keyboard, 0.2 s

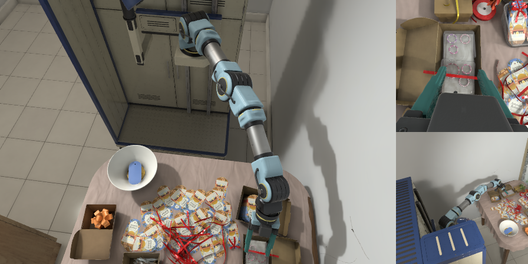R 191 923 129, -9 84 -54, -98 0 18, 56. Camera 1003, 0 85 53, 100 0 0

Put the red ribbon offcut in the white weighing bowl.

> f1
